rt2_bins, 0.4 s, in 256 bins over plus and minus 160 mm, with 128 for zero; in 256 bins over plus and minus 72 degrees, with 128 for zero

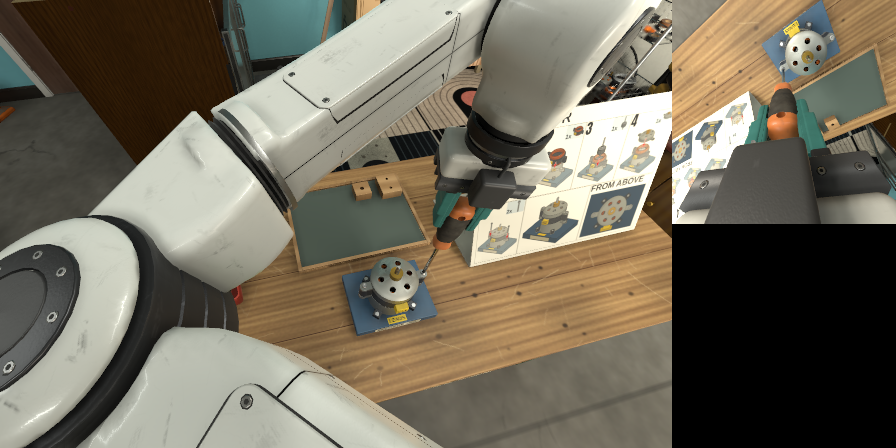R 702 -20 264, 2 -1 -100, 34 94 0, 31. Base. Head -12 56. Camera 512 181 577, 55 -11 -83, -20 -98 0

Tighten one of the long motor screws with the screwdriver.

0 128 128 134 128 128 146 255 128 128 128 128 128
